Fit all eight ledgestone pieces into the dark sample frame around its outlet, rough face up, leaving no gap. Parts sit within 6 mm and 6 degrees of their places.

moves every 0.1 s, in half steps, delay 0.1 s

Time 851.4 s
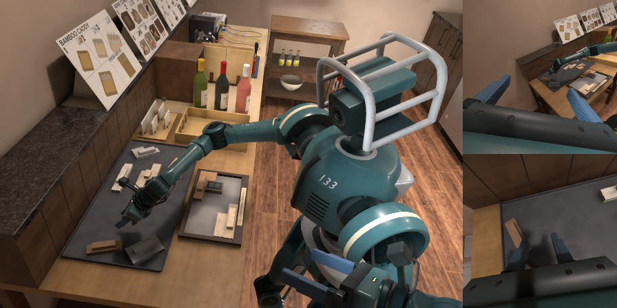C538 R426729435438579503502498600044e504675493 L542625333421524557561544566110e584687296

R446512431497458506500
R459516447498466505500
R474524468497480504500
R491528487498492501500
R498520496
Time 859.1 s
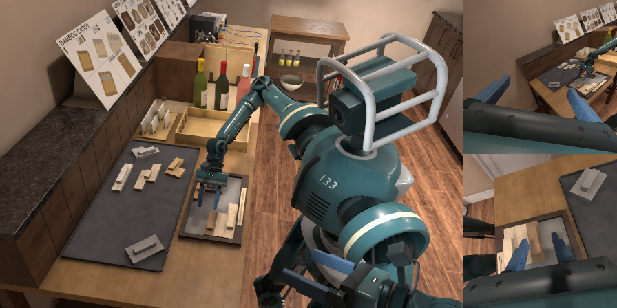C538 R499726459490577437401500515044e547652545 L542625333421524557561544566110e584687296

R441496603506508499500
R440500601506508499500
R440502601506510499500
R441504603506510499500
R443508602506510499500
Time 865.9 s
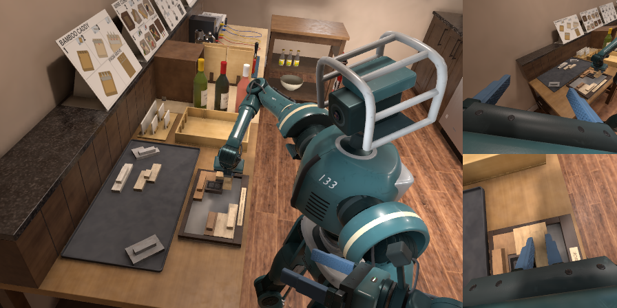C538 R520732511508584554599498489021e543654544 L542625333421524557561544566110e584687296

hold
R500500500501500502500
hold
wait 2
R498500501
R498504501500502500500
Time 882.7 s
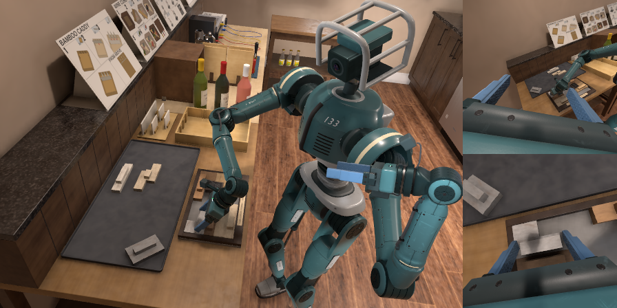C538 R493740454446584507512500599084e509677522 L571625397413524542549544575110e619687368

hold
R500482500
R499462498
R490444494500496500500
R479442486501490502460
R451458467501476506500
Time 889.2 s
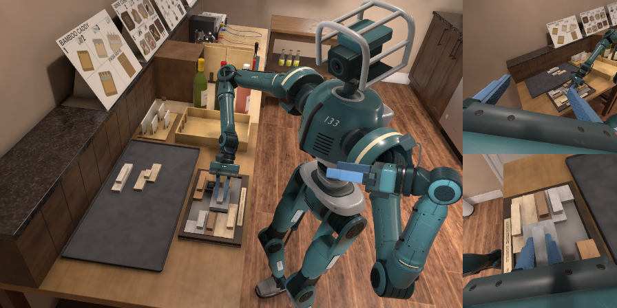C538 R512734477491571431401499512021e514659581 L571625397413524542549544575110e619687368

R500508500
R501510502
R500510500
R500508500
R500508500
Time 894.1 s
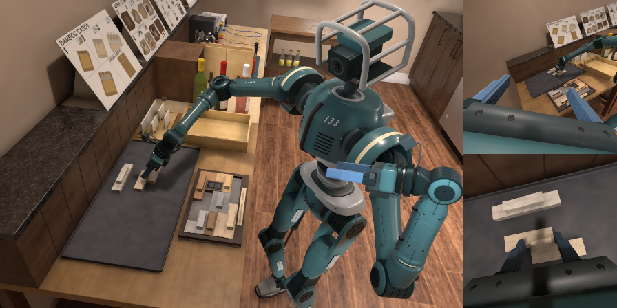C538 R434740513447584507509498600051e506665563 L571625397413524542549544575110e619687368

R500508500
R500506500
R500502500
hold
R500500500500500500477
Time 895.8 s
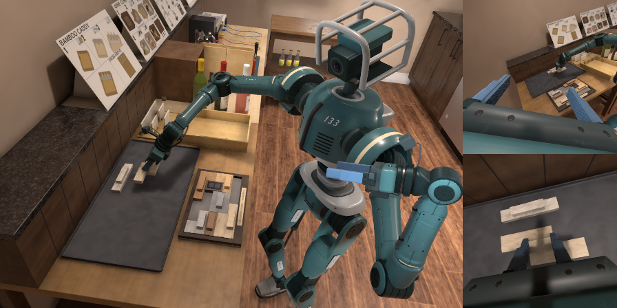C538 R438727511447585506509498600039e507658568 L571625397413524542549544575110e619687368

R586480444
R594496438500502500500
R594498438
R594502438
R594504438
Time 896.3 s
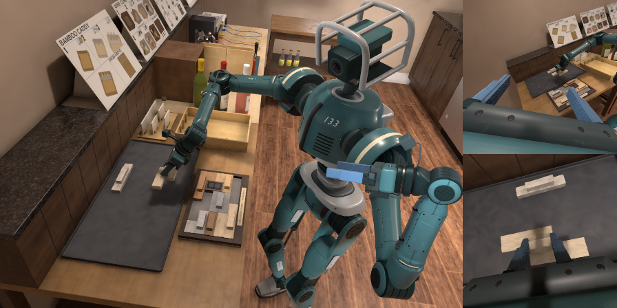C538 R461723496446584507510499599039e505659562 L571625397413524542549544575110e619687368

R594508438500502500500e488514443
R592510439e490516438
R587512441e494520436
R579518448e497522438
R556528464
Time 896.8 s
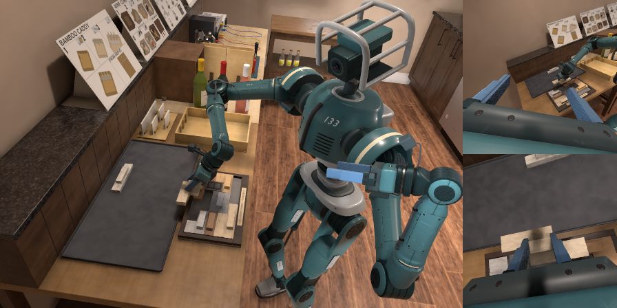C538 R485726479446584507511499599039e503664546 L571625397413524542549544575110e619687368

R532536479
R513532491
R505524497
R500512500
hold
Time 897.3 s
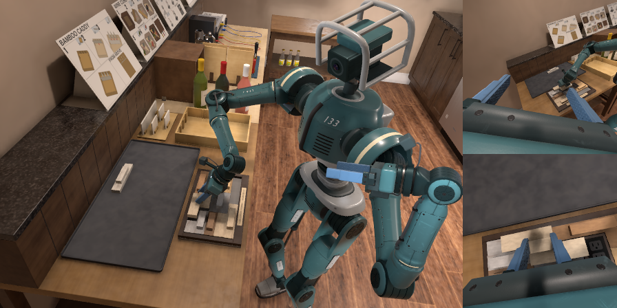C538 R491733475446584507511499599039e504669542 L571625397413524542549544575110e619687368

hold
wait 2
R500502500500502500500
R500506500
R500510500
R500510500
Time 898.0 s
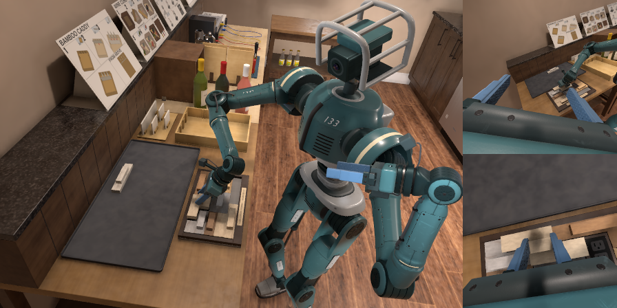C538 R491735475447584508512499599039e504670541 L571625397413524542549544575110e619687368

R500510500
R500510500
R502510499
R501510502
R500508500
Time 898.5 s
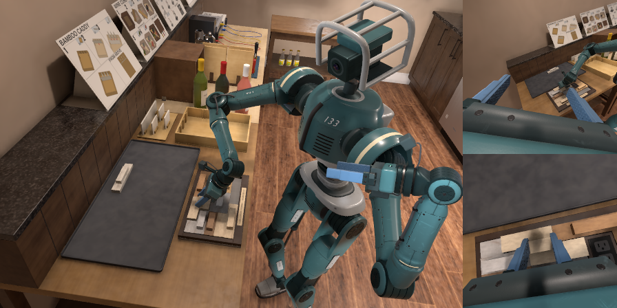C538 R491738475447584508512499599039e504671541 L571625397413524542549544575110e619687368

R500508500
hold
hold
R500500500500500500512
hold
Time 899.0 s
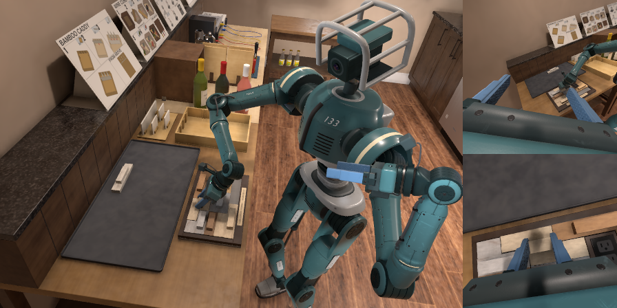C538 R491740475447584508512499599039e505672541 L571625397413524542549544575110e619687368

hold
hold
hold
hold
R500480500
R498460501
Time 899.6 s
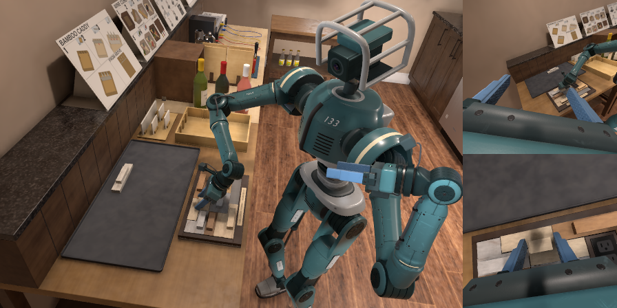C538 R491738475447584508512499599051e504671541 L571625397413524542549544575110e619687368

R486446507501500502500
R465442516501500502540
R433456528500500504540
R405476538499498507540
R391490546502498508540e501476545
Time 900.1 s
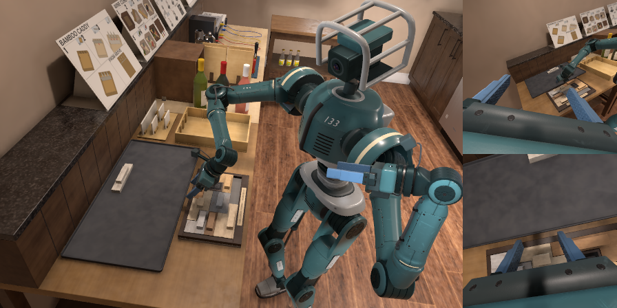C538 R481727480444583508512499599071e503665547 L571625397413524542549544575110e619687368

R389494547502498508534e502476538
R391496546500498509500
R393500545500500509500
R391504546500500509500
R393506545500498509500
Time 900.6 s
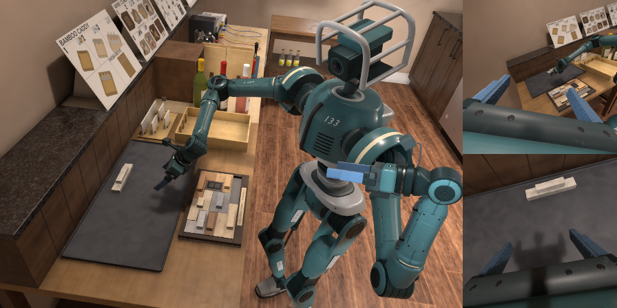C538 R448726493438578508511498599110e504661557 L571625397413524542549544575110e619687368

R392508547500498509500
R393510546502498508500
R394512544502498508500
R400514538500498509500e496508471
R414518534499498507500
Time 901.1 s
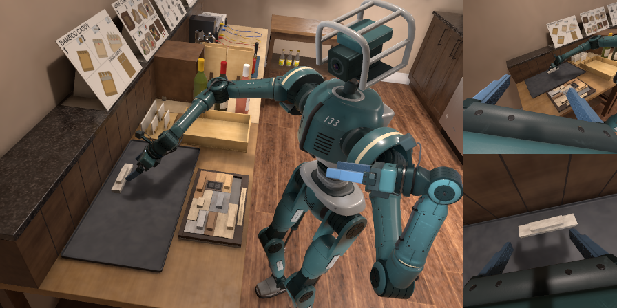C538 R419729506432573508509498600110e503662554 L571625397413524542549544575110e619687368

R431518527498498505500
R461526516500500504500
R484528504
R496520497
hold
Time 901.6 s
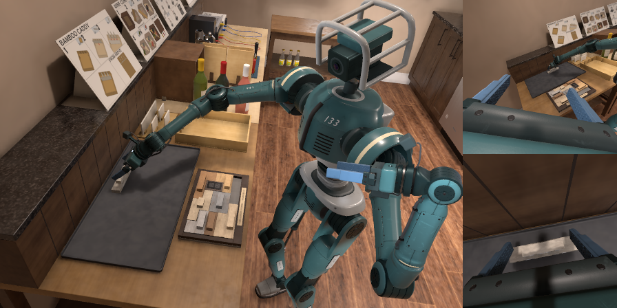C538 R409735510430571508509498600110e503667547 L571625397413524542549544575110e619687368

hold
hold
hold
R500514500
R497528499500498500496
R499530498
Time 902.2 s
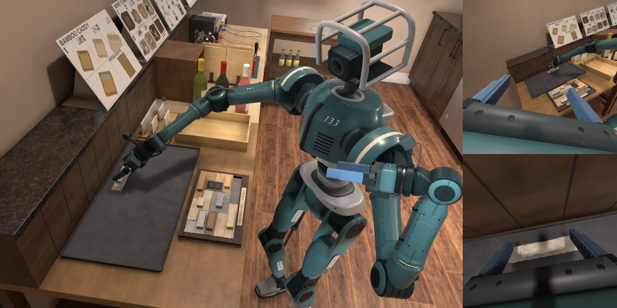C538 R409737510430571507509498600110e504669545 L571625397413524542549544575110e619687368

R500524500500500500489
R500516500
R500508500
R500504500
hold
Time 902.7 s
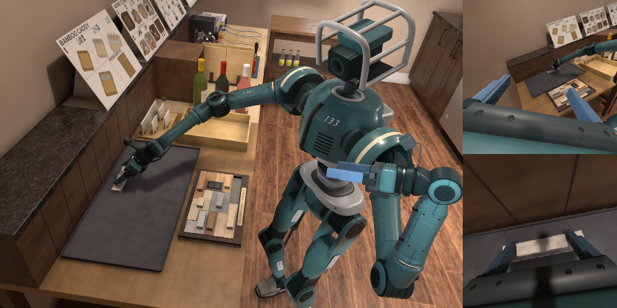C538 R409742510430571507508498600098e504671543 L571625397413524542549544575110e619687368

hold
R500500500500500500477
hold
hold
hold
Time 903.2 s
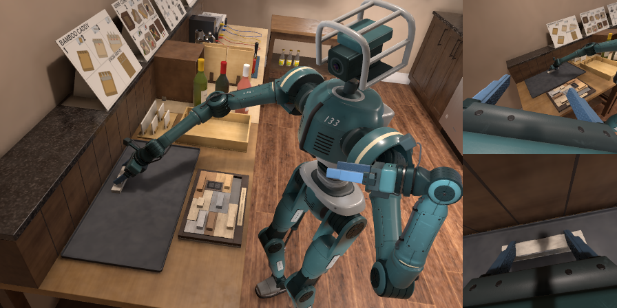C538 R409742510430571507508498600090e504671543 L571625397413524542549544575110e619687368

hold
hold
R500484500
R500466500
R500442500
R508428498
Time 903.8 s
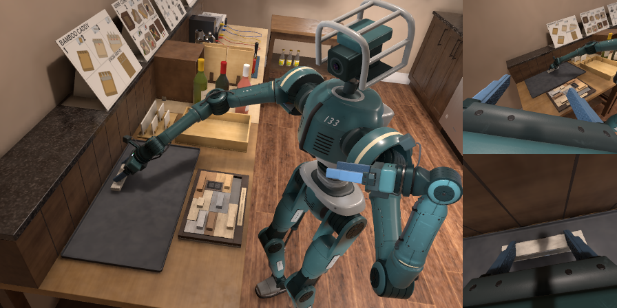C538 R409736510430571507508498600089e504667546 L571625397413524542549544575110e619687368

R539430498
R576442494
R604464491e511468573
R614482490500502500500e513478559
R620494487
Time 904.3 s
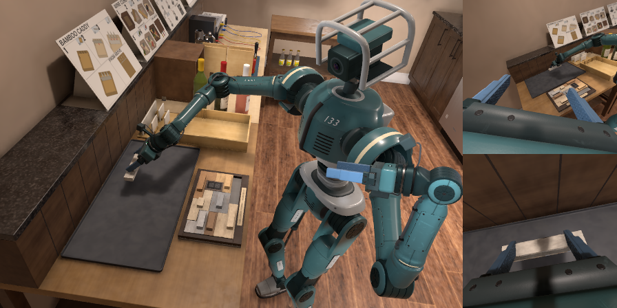C538 R429723508430571507509498600089e505658564 L571625397413524542549544575110e619687368

R620496487
R621498489499502498500
R621500489
R621500489e506504511
R622502488e502508499
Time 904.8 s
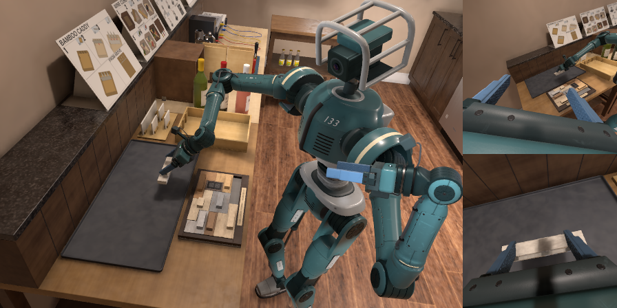C538 R462722505430571508510499600089e508659572 L571625397413524542549544575110e619687368

R622504488500502500500e499516489
R620506487e497526477
R622508488e494528467
R622510488e485516449
R621512486500502500500e474500419
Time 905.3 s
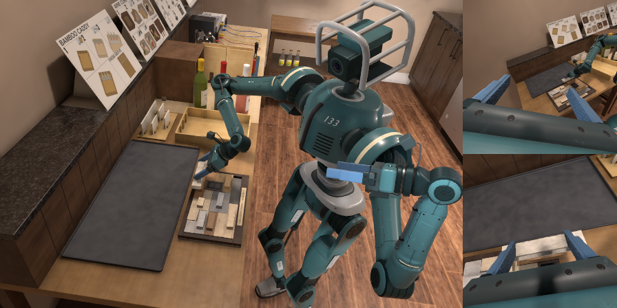C538 R491723502430571508511499599089e508664568 L571625397413524542549544575110e619687368

R620512487e471492393
R614514490502502499500e478498380
R602516492e492508380
R576526494e502518404
R550536496e508522433
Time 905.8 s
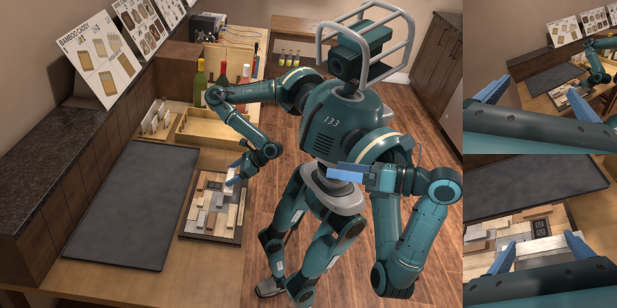C538 R521727499430571509512499599089e503665537 L571625397413524542549544575110e619687368

R524536499e508520464
R508526498e505512484
R502514499
R502504499500500500500
hold
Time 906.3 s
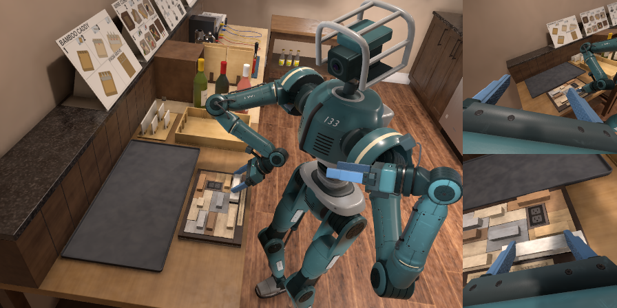C538 R524733499430571509512499599089e504668532 L571625397413524542549544575110e619687368

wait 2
R501502497503500501500
R501506497
R501510497
R500510500
R501510502
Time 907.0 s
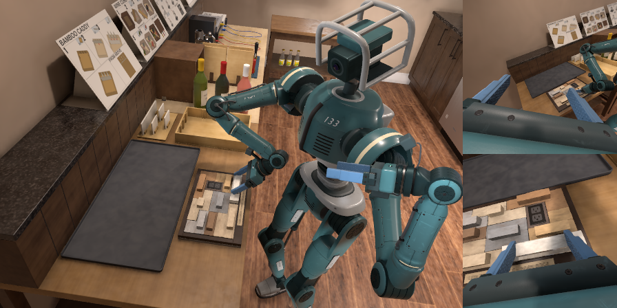C538 R525735498430571510512498599089e504669531 L571625397413524542549544575110e619687368

R500510500
R500510500
R500510500
R500510500
R502508499
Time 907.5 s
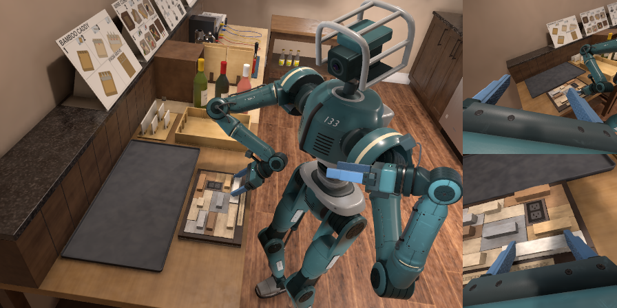C538 R524738499430571510512498599089e505671531 L571625397413524542549544575110e619687368

R502504499
hold
hold
R500498500500500500500
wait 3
R500500500500500500512
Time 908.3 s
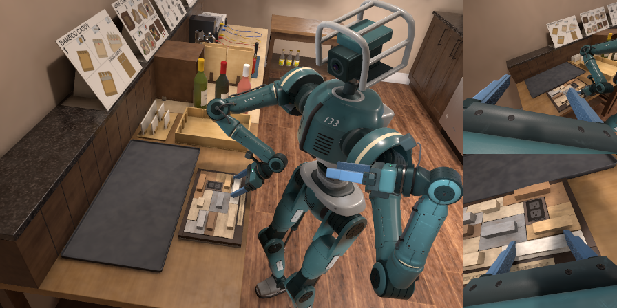C538 R525739498430571510512498599089e505672531 L571625397413524542549544575110e619687368

hold
hold
hold
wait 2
R500482500
R500460500500500500508
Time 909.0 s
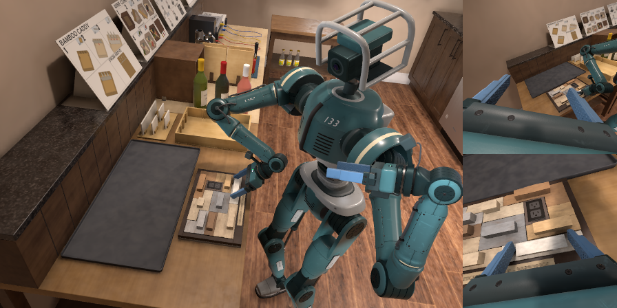C538 R525739498430571509512499599101e505672531 L571625397413524542549544575110e619687368

R498440501e491460496
R488430504e485434497
R457436509e482416530
R427450516e485412566
R422464518
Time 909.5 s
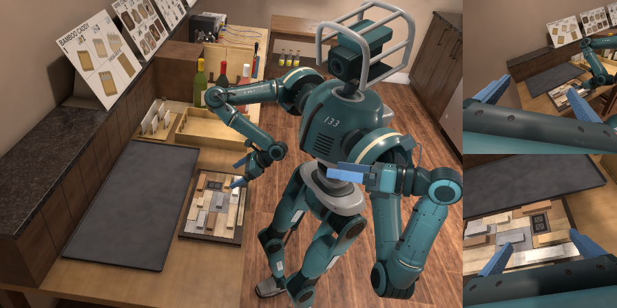C538 R521724499430571509512499599109e501658534 L571625397413524542549544575110e619687368

R431472515
R449478511501500502500
R465484507
R484492504
R494498501
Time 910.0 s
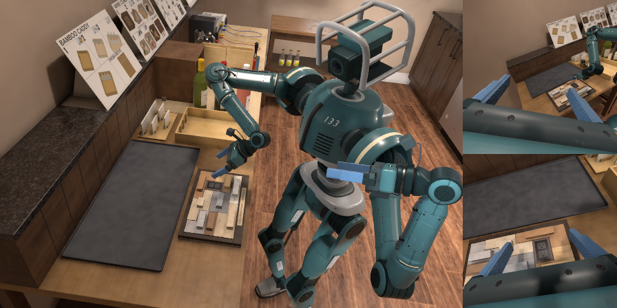C538 R504717503430570510512498599109e501644551 L571625397413524542549544575110e619687368

hold
hold
hold
hold
hold
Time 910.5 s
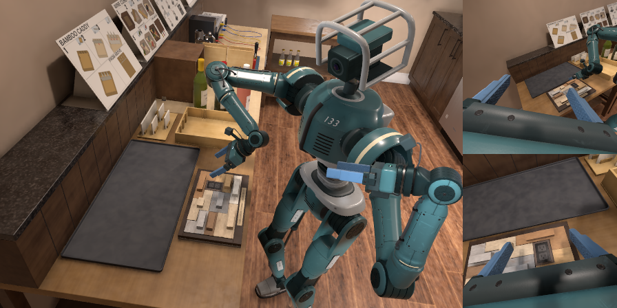C538 R503717503430570510512498599109e501644551 L571625397413524542549544575110e619687368

hold
hold
hold
hold
hold
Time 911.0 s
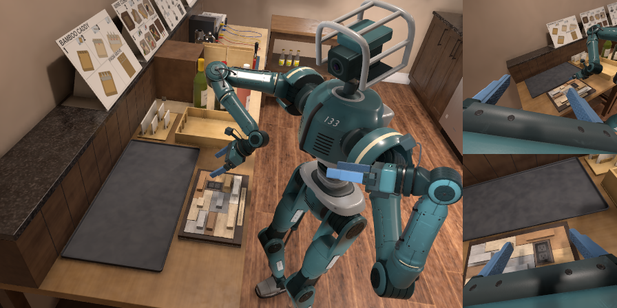C538 R503717503429570510512498599109e501644551 L571625397413524542549544575110e619687368

done
